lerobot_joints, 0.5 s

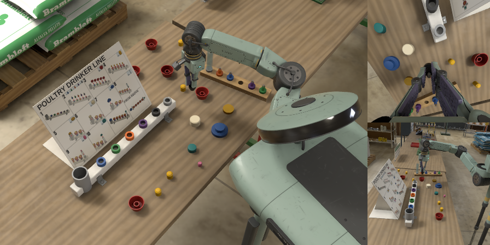R joints 59 108 -80 91 -71 99 -50, 738 -93 150, 0 0 -100, 100 -8 0, 11. Torso joints 590. Base. Camera -265 661 1528, 50 -35 -79, -58 -82 0
{"j1.pos": 58.8, "j2.pos": 108.1, "j3.pos": -79.7, "j4.pos": 91.5, "j5.pos": -71.4, "j6.pos": 99.4, "j7.pos": -49.8, "grip.pos": 9, "t1.pos": 589.7, "forward.pos": 0.0, "left.pos": 0.0, "turn_left.pos": 0.0}

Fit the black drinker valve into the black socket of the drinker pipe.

{"j1.pos": 44.3, "j2.pos": 108.1, "j3.pos": -81.0, "j4.pos": 89.9, "j5.pos": -71.6, "j6.pos": 98.5, "j7.pos": -51.9, "grip.pos": 5, "t1.pos": 589.7, "forward.pos": -0.1, "left.pos": 0.0, "turn_left.pos": 0.0}
